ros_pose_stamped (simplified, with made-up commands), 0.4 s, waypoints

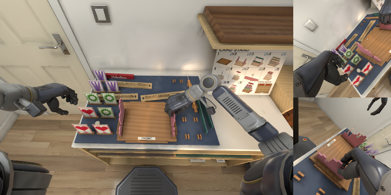R 407 -136 113, 2 2 -100, -15 99 1, 9, tips 15 34 125, 21 59 126, 4 58 125, -12 54 121, -28 55 110. L 348 289 280, 0 0 -100, -95 32 0, 30, tips 15 -24 124, 21 -69 125, 4 -69 125, -12 -70 122, -28 -72 109. Base. Head 0 54. Camera 105 0 682, 58 0 -81, 0 -100 0
right_pose: {position: {x: 0.4072, y: -0.1361, z: 0.1129}, orientation: {x: -0.074, y: 0.997, z: 0.008, w: 0.011}}
right_gripper: {position: 0.0088}
right_thumb: {thumb_x: 0.0146, thumb_y: 0.0343, thumb_z: 0.1246}
right_index: {index_x: 0.0210, index_y: 0.0587, index_z: 0.1257}
right_middle: {middle_x: 0.0040, middle_y: 0.0575, middle_z: 0.1250}
right_ring: {ring_x: -0.0124, ring_y: 0.0536, ring_z: 0.1212}
right_little: {little_x: -0.0279, little_y: 0.0550, little_z: 0.1095}
left_pose: {position: {x: 0.3481, y: 0.2890, z: 0.2799}, orientation: {x: 0.581, y: -0.814, z: 0.000, w: 0.002}}
left_gripper: {position: 0.0301}
left_thumb: {thumb_x: 0.0151, thumb_y: -0.0241, thumb_z: 0.1241}
left_index: {index_x: 0.0209, index_y: -0.0694, index_z: 0.1252}
left_middle: {middle_x: 0.0042, middle_y: -0.0690, middle_z: 0.1254}
left_ring: {ring_x: -0.0124, ring_y: -0.0699, ring_z: 0.1217}
left_little: {little_x: -0.0276, little_y: -0.0718, little_z: 0.1092}
base: {forward: 0.0000, left: 0.0000, turn_left: 0.000}
head: {pan: 0.000, tilt: 0.950}

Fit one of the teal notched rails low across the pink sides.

right_pose: {position: {x: 0.4075, y: -0.1359, z: 0.1135}, orientation: {x: -0.074, y: 0.997, z: 0.008, w: 0.011}}
right_gripper: {position: 0.0181}
right_thumb: {thumb_x: 0.0146, thumb_y: 0.0303, thumb_z: 0.1246}
right_index: {index_x: 0.0210, index_y: 0.0644, index_z: 0.1257}
right_middle: {middle_x: 0.0040, middle_y: 0.0627, middle_z: 0.1250}
right_ring: {ring_x: -0.0125, ring_y: 0.0640, ring_z: 0.1212}
right_little: {little_x: -0.0280, little_y: 0.0664, little_z: 0.1096}
left_pose: {position: {x: 0.3486, y: 0.2894, z: 0.2794}, orientation: {x: 0.581, y: -0.814, z: 0.000, w: 0.002}}
left_gripper: {position: 0.0292}
left_thumb: {thumb_x: 0.0153, thumb_y: -0.0242, thumb_z: 0.1246}
left_index: {index_x: 0.0209, index_y: -0.0679, index_z: 0.1252}
left_middle: {middle_x: 0.0041, middle_y: -0.0690, middle_z: 0.1249}
left_ring: {ring_x: -0.0124, ring_y: -0.0698, ring_z: 0.1217}
left_little: {little_x: -0.0275, little_y: -0.0717, little_z: 0.1092}
base: {forward: 0.0002, left: 0.0002, turn_left: 0.000}
